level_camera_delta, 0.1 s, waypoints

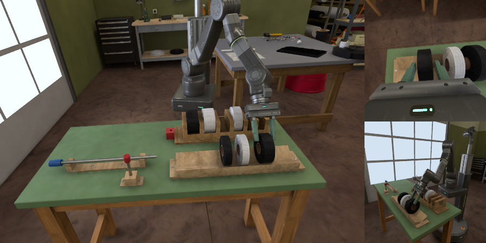R 270 462 639, 2 80 -60, -100 0 -4, 49. Base. Camera 580, -3 51 86, 100 5 0

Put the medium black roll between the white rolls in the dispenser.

R500500500502500500482 B500500500
